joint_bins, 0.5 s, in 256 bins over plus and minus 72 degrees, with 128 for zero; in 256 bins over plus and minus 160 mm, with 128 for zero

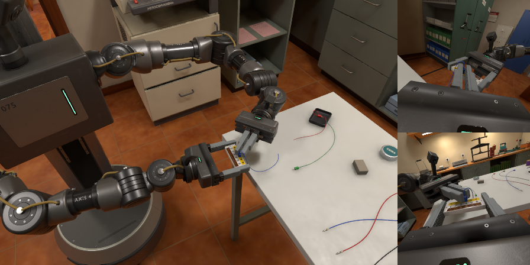R joints 71 -20 -81 61 -6 -6 -113, 537 398 84, 25 97 -5, 97 -25 0, 80. L joints 36 80 -39 96 -13 50 -107, 539 407 101, 44 -89 -4, -90 -44 -1, 7. Torso joints 513. Camera 899 96 672, -61 32 -72, 53 84 -7

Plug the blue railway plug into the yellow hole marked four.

128 128 128 128 128 128 128 161 128 128 128 128 128 128 128 39 128
